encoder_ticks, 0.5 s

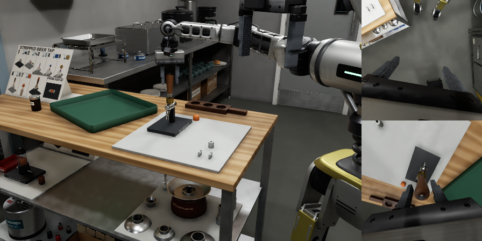R joints 64 99 -61 61 -88 95 -109, 247 -707 1066, 0 0 -100, 95 -31 1, 45. L joints 140 7 -109 71 -40 98 -121, 404 8 1301, 0 0 -100, 0 100 0, 110. Torso joints 474. Base. Camera 811 452 1406, -43 -82 -37, -88 47 0
2772,3174,1360,2743,1046,3124,813,45,3644,2133,810,2855,1592,3165,667,110,474,0,0,2048

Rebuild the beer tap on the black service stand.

2769,3174,1362,2743,1046,3124,863,26,3644,2133,810,2855,1592,3165,667,110,474,0,0,2048
